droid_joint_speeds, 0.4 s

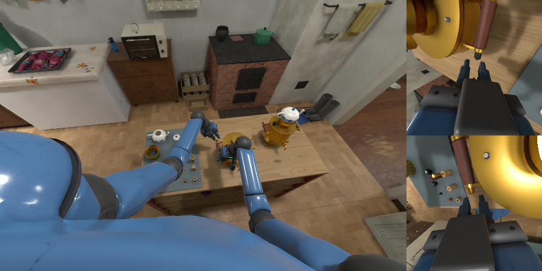R joints -20 11 90 21 -93 4, 481 12 163, 0 38 -92, 31 -88 -36, 22. L joints -5 27 64 28 -81 -156, 625 67 164, 13 -48 -87, -33 80 -50, 23. Torso joints 830. Base. Head 14 56. Camera 100 18 945, 55 14 -83, 25 -97 0

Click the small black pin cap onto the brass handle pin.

[-0.10, 0.14, -0.12, -0.23, -0.19, -0.04, 0.76, 0.00, 0.00, 0.00, 0.00, 0.00, 0.00, 0.76, 0.000, 0.000, 0.000, 0.000, 0.00, 0.00]
